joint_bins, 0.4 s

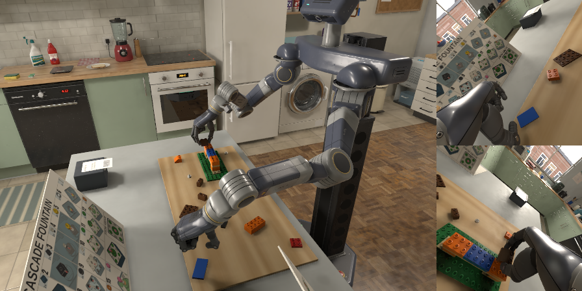R joints 43 48 -68 112 24 -95 45, 495 -157 99, 1 0 -100, 100 -6 1, 26, tips 15 26 124, 24 66 125, 7 67 125, -10 43 56, -22 42 51. L joints 41 75 -48 33 72 -71 -46, 669 413 98, -1 1 -100, -89 46 1, 32, tips 15 -14 108, 16 -79 109, 6 -44 74, -10 -40 66, -21 -39 59. Torso joints 566. Base. Camera 767 972 699, -25 -84 -47, -95 30 -3

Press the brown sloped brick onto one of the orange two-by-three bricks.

145 117 120 142 122 125 123 29 128 128 128 128 128 128 128 128 128 128 128 128 128 128 128 128 128 128 128 128 128 128 85 128 128 128 128 128 128 128 128 128 128 128 128 128 128 128 128 128 128 128
